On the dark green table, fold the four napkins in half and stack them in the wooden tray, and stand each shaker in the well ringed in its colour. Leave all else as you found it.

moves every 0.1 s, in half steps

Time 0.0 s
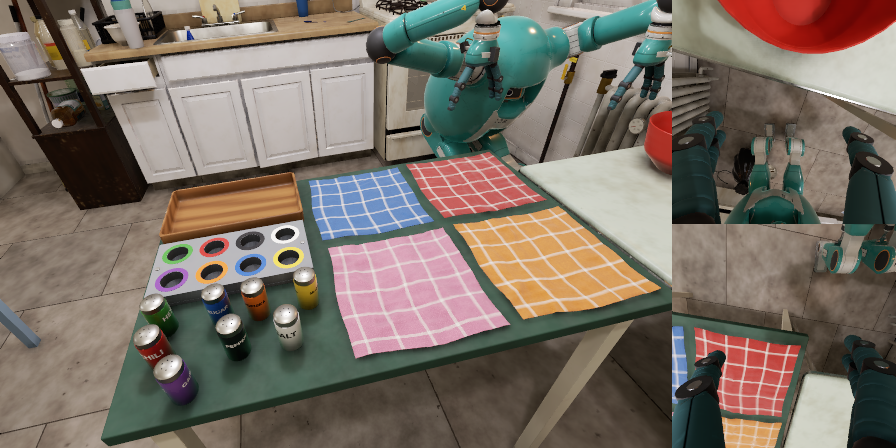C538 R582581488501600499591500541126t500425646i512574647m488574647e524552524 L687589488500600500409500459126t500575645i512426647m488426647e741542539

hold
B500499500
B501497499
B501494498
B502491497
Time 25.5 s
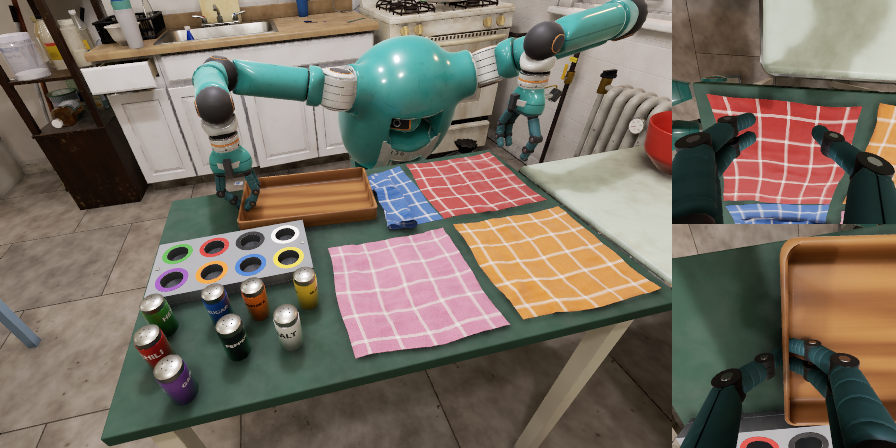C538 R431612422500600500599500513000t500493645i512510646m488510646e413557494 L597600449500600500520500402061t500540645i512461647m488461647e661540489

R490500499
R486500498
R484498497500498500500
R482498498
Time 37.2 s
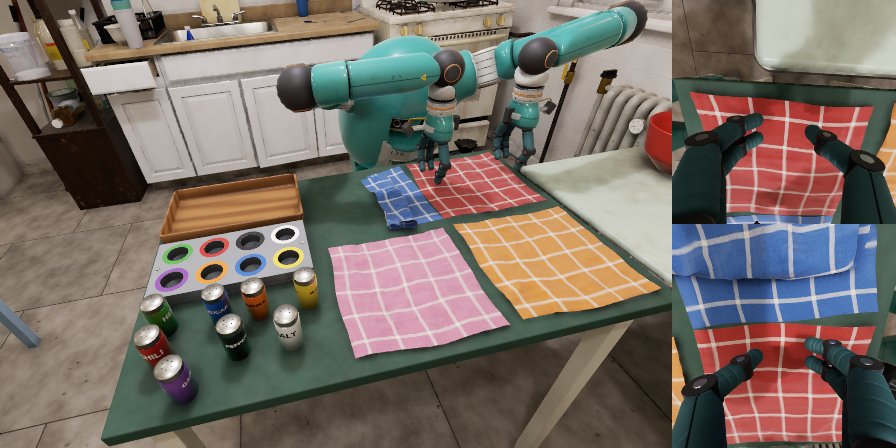C538 R546606438500600500479500598046t500468645i512531647m488531647e472552435 L595606448500600500520500402045t500532646i512469647m488469647e660542486

R501510498 L500510500
R501512498 L500512500
R498512499 L502514501
R498514499 L502514501
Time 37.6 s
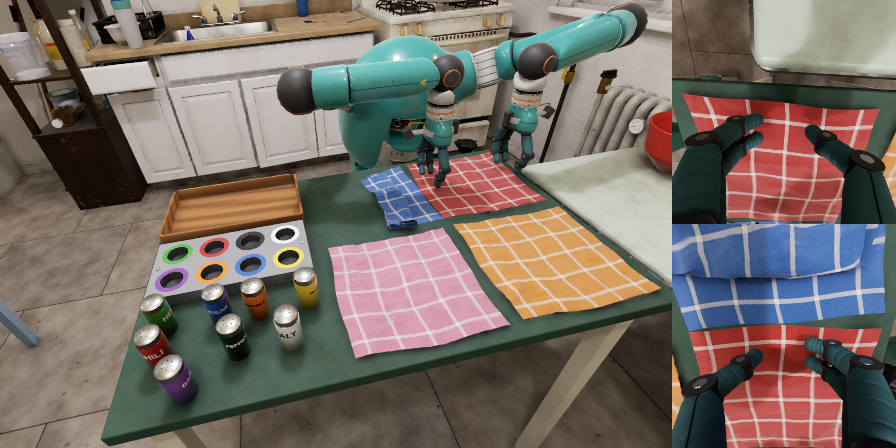C538 R546609437500600500479500598046t500468645i512531647m488531647e472553435 L595609448500600500520500402046t500532646i512469647m488469647e660543485

R498516499 L500514500
R498516499 L501516498
R498514499 L501516498
R500514500 L500514500
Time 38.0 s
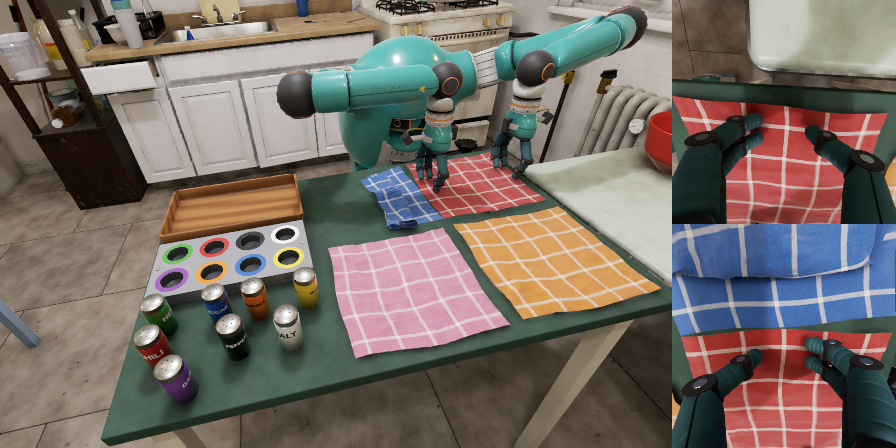C538 R546612437499600500479500598046t500468645i512531647m488531647e471555435 L596613448500600500520500402046t500532646i512469647m488469647e660545485

R500514500 L500514500
R500512500 L500512500
R501510498 L500510500
R501508498 L500508500
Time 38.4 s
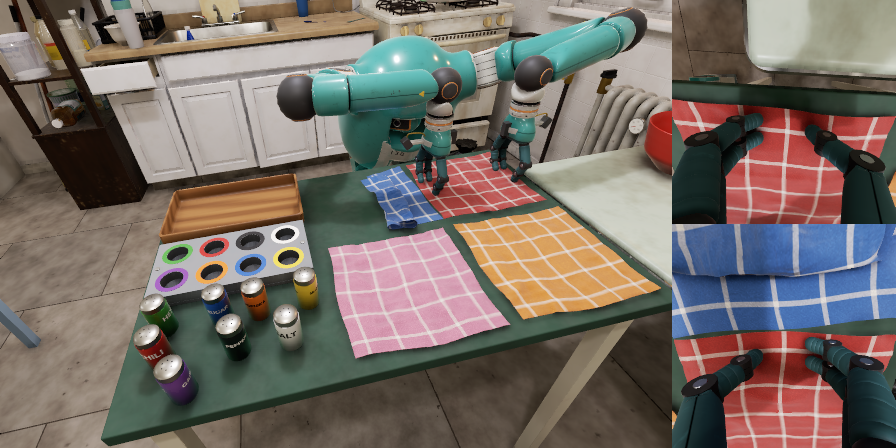C538 R546614437500600500479500598046t500468645i512531647m488531647e471556434 L596615448500600500520500402045t500532646i512470647m488470647e660546484

hold
Li500499500m500499500
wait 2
Lt500494499i500503500m500503500
Rt500512497i500490498m500490498 Lt500482495i500513498m500513498
Rt500524492i500481495m500481495 Lt500471489i500522494m500522494
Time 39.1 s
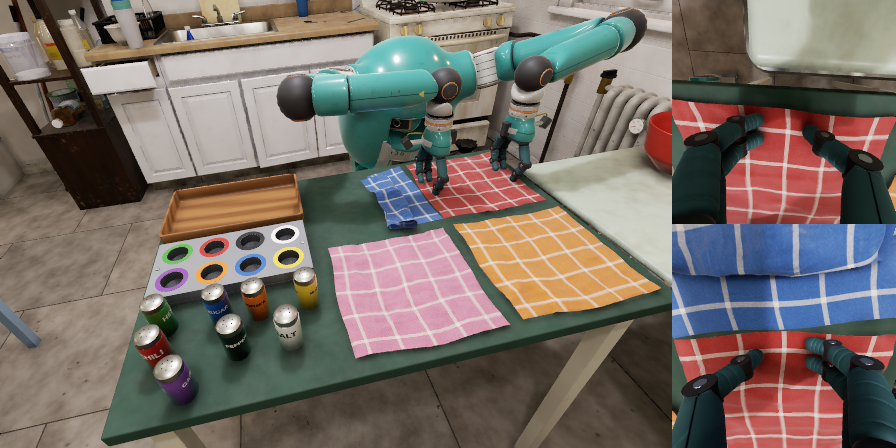C538 R546614437500600500479500598043t500470645i512530646m488531646e471557434 L595615448500600500520500402037t500525644i512472646m488472646e660546484

Rt500531487i500474492m500474492 Lt500473488i500524492m500525492
Rt500522491i500480494m500478494 L501502498t500513504i500493502m500493502
Rt500482507i500512504m500511504
hold
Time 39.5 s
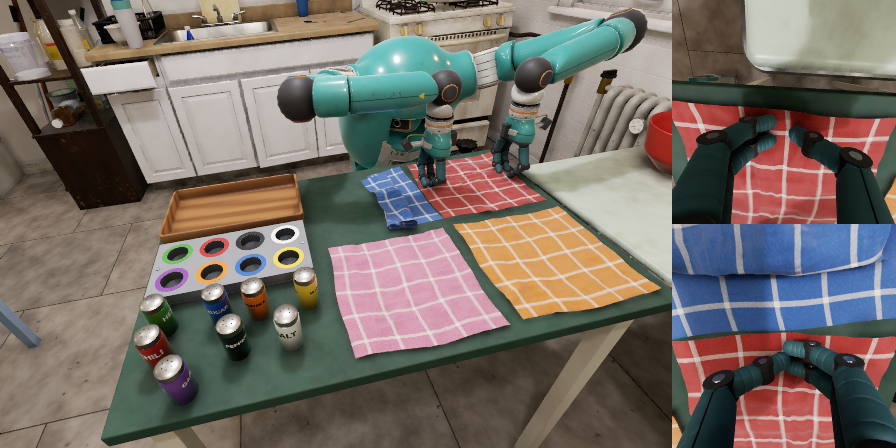C538 R546615437499600500479500598000t500494637i512510641m488510642e471557434 L596615447500600500520500402021t500520643i512481644m488482644e660546484

Rm500517505 Li500490503m500490503
Rt500489503i500511503m500511503 Lt500505501i500492502m500492502
R498504499t500492502i500509502m500509502 Lt500503501i500492502m500492502
R500500500t500492502i500508502m500508502 L500500500t500501501m500492502
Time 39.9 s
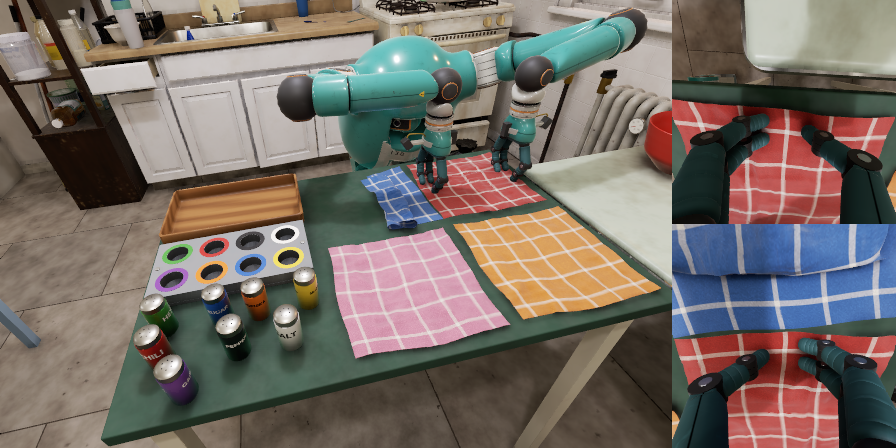C538 R546614437500600500479500598032t500475645i512524646m488524646e471557434 L596615447500600500520500402035t500528645i512476646m488476646e660546484

Ri500508502m500508502 Li500492502m500492502
Rm500506501 Lm500493501
Rt500497501
Rt500498501
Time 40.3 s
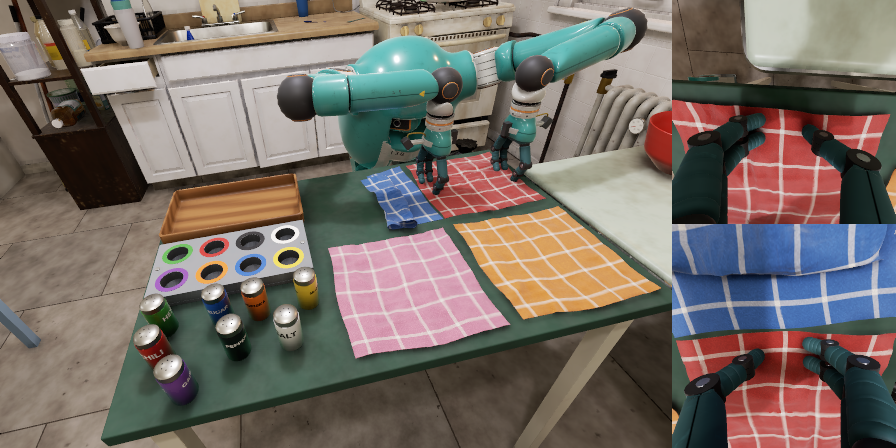C538 R546614437500600500479500598042t500470646i512528647m488529647e471557434 L596615447500600500520500402040t500529646i512472647m488472647e660546484

Rm500502500
R500504500t500499500i500503500 Li500497501m500498501
Ri500502500m500499500 L499502502
R500504500498500499500t500501500m500497500 L499500504498500499500m500499501
Ri500501500m500496500 L500500506m500499500
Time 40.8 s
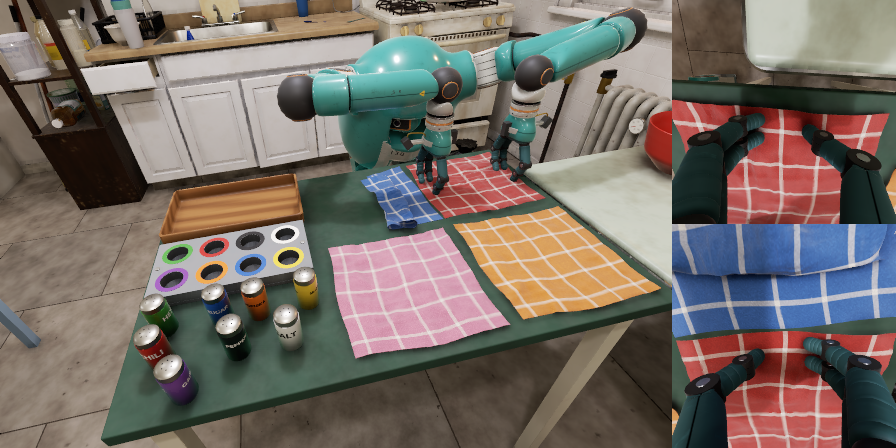C538 R546614437500600499479501598043t500470646i512529647m488531647e471556434 L596615447500600499520499402041t500529646i512471647m488470647e660546484

R499504502498500499500m500495500 L499500508i500498500m500500499
Rt500501499 L498502506i500499500
R500506500i500501500m500495499 L499506504m500502500
R500508500i500500501m500495499 L499508502i500499500m500502500
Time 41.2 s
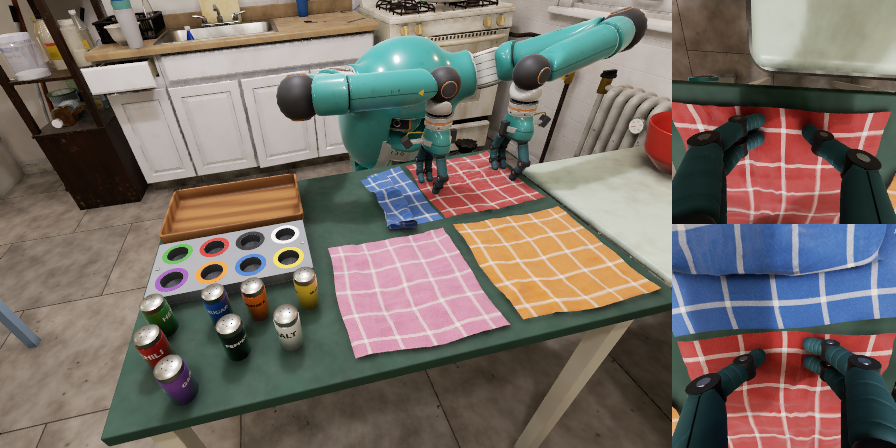C538 R546614437500600499479501598041t500471646i512529647m488529647e471556434 L595615449501600499520499402041t500529646i512471647m488471647e661546485

R500510500t500501500i500500501m500495499 L500510500i500499500m500502500
R501512498m500495499 Lm500502500
Ri500500501m500496500 L501510498t500498500i500499501
Rt500504500i500496500m500495500 Lt500494500i500504501m500505501
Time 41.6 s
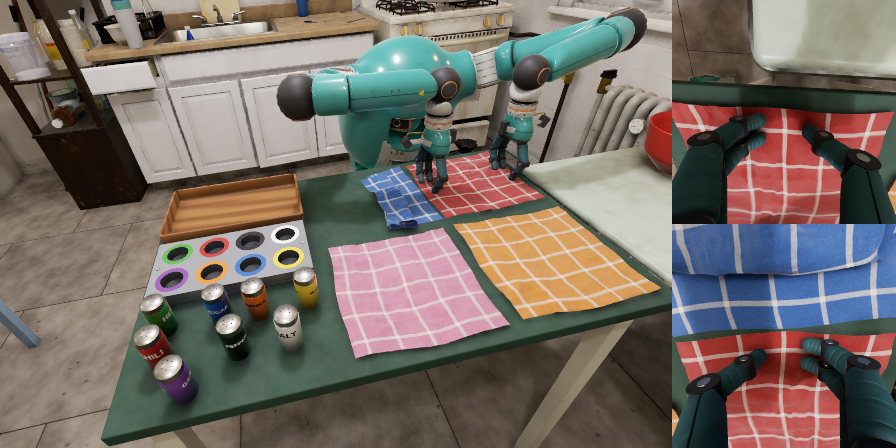C538 R546614437500600499479501598037t500472645i512528646m488525646e471557434 L595615449500600499520499402039t500529646i512473646m488472646e661546484

Rt500505500
Rm500496500 Lt500493499i500504500m500505500
Rt500505500i500496500m500496500 Lt500494500i500505500m500506500
Rt500505500i500501500 Lt500494500i500505500m500502500
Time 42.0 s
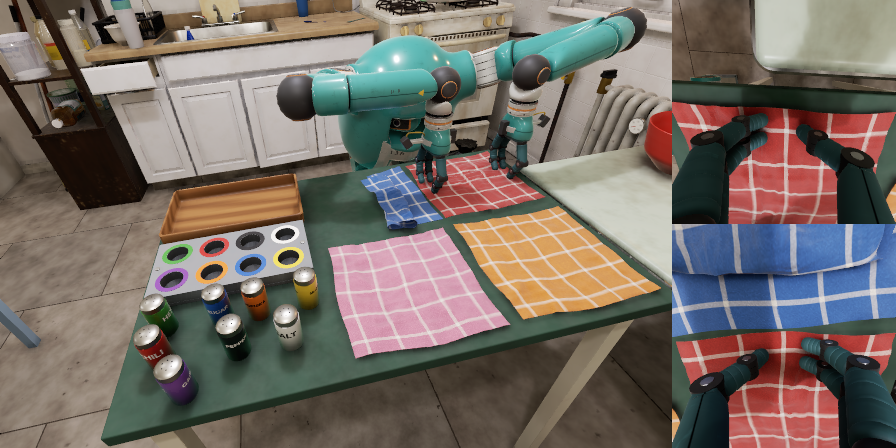C538 R546614438500600499479501598034t500474646i512527646m488525646e471557434 L595615450500600500520500402031t500522646i512475647m488474647e661546485

Rt500505500m500500501 Lt500495500m500501500
Rt500502499i500499500m500499500 Lt500494500i500501500
Rt500514495i500489498m500489497 Lt500494500i500501500
Rt500525489i500480494m500480493 Lt500494500
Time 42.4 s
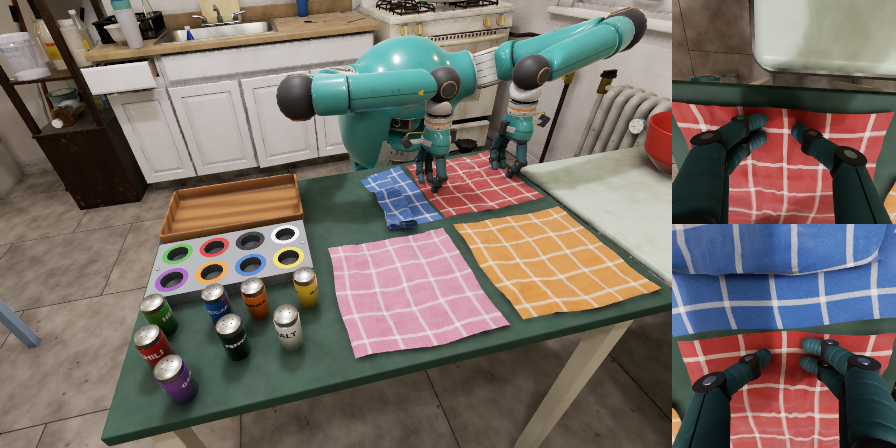C538 R546614438500600499479501598029t500480645i512527646m488524646e471557434 L595615449501600499520499402026t500516646i512474647m488473647e661546484

Rt500528486i500475492m500475491 Lt500498499
R499508496t500520489i500476492m500481493 Lt500486494i500512497m500511497
Rt500488509i500507505m500508506 Lt500475487i500522494m500520494
Rt500487511i500507507m500507507 Lt500472483i500527491m500525491
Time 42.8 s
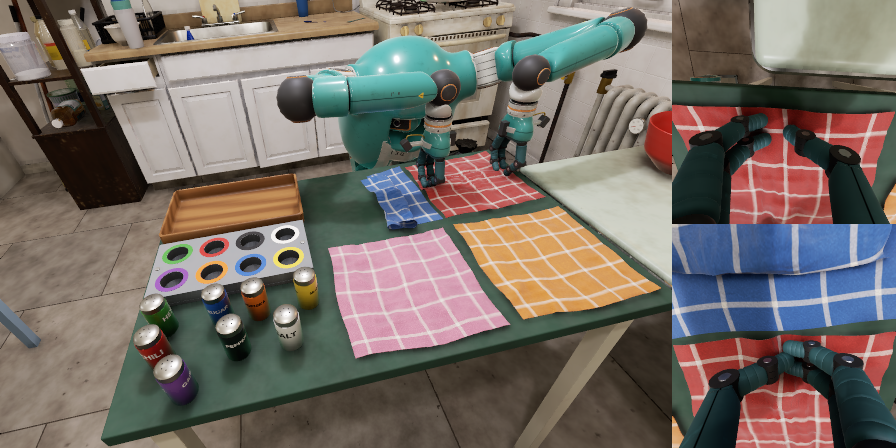C538 R546615437500600499479501598000t500500637i512508641m488507641e471557434 L595615449501600500520500402005t500503641i512478645m488483644e660546484

Rt500490509i500505505m500505505 Lt500481488i500523492m500518493
R500504500t500498503i500502503m500501503 L500498500500500500500t500489494i500514495m500513495
Rt500501502i500500502m500499502 Li500513496
Rt500501502i500499502 Lt500489494i500513495m500512495
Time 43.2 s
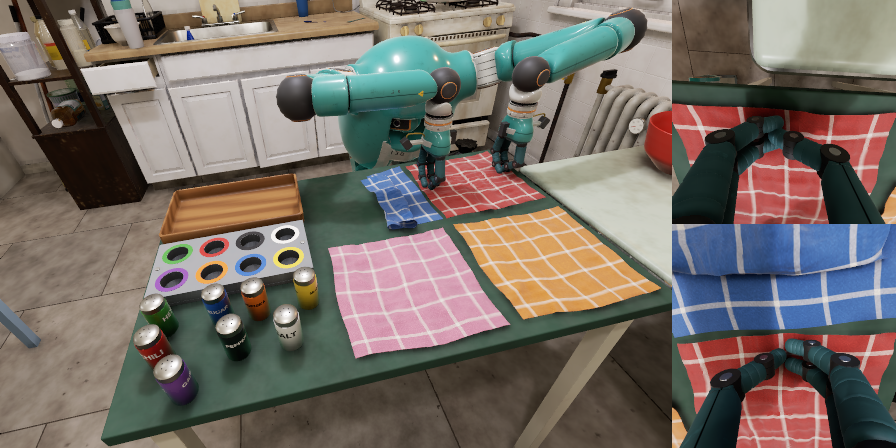C538 R546614437500600498479502598000t500494644i512509645m488508645e471557434 L595616449501600500520499402000t500493636i512492642m488492642e660546484

Rt500502501i500498501m500498501 Lt500488493i500513494m500513495
Rt500503501i500497501m500496501 Li500514494m500513495
Rt500504500i500496500 L500500500t500513509i500497504m500497504
R500508500t500499500i500495500m500497500 L500498500t500513508m500498504
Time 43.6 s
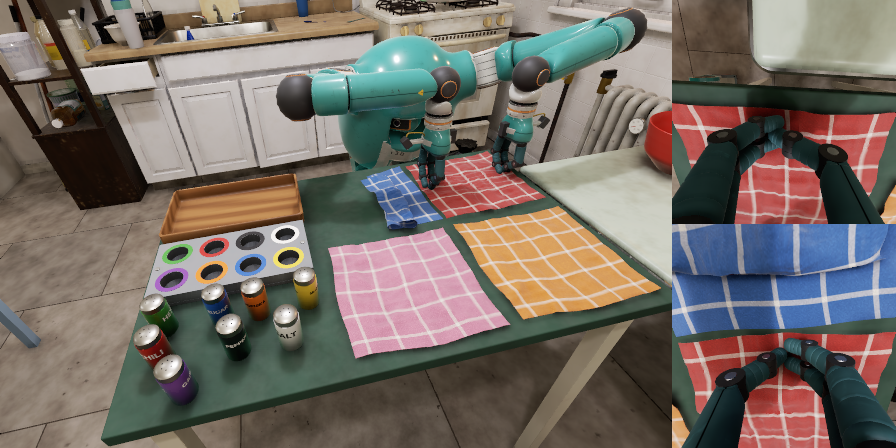C538 R546614437500600498479502598000t500495646i512507647m488507647e471557434 L595615449501600499520499402000t500494639i512492644m488491644e660546484

R500504500502500501500i500495500m500500499 L500492500t500508507i500500503m500500503
R500498500i500495500 L500488500t500504504i500503501m500503501
R501494498t500507497i500495498m500494498 L501486498i500505500m500505500
R501492498i500497497m500495498 L501488496t500512501i500496500m500496500
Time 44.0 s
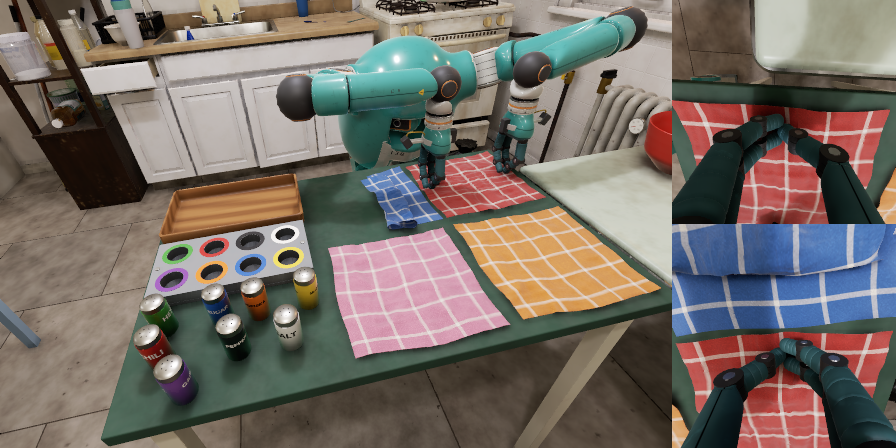C538 R546613437500600499479501598000t500494646i512503647m488506646e471556434 L595613449501600499520499402000t500502645i512492647m488492647e660545485

R501492498t500489501i500515501m500513502 L501492496t500518500i500487499m500487499
Rt500467503i500531503m500535503 L501496498t500525500i500478500m500479500
R502498501t500455501i500544501m500541502 L500498500t500528500i500474500m500474500
Rt500465499m500531499 Lt500529500i500472500m500472500
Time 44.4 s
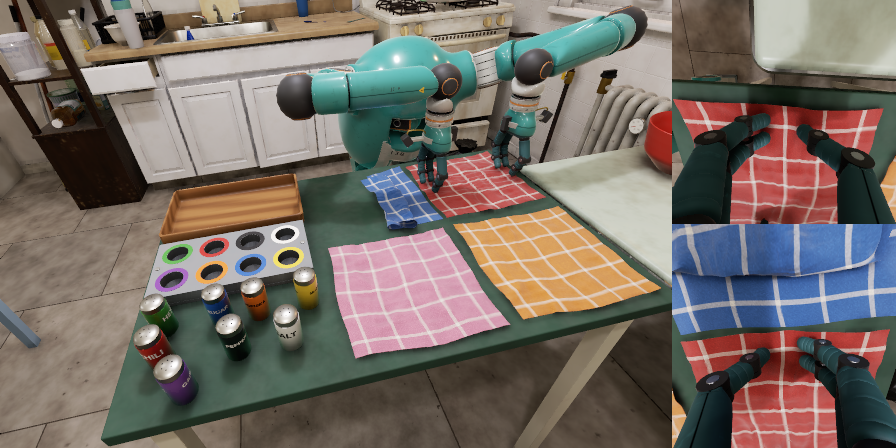C538 R546612437500600499479501598031t500476648i512523649m488525649e471556435 L595612449501600499520499402028t500523646i512477647m488477647e660545485

Rt500478497i500523497m500521497 Lt500527499i500474499m500474499
Lt500518499
hold
Li500496500m500496500
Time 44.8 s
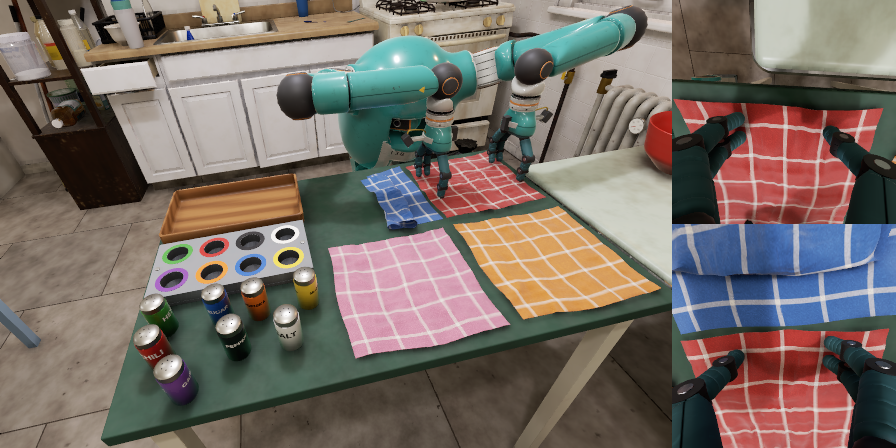C538 R546612437500600499479501598089t500446645i512552647m488552647e471556434 L595612449501600499520499402087t500553645i512448646m488449646e660545485

hold
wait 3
R498502499
hold
hold
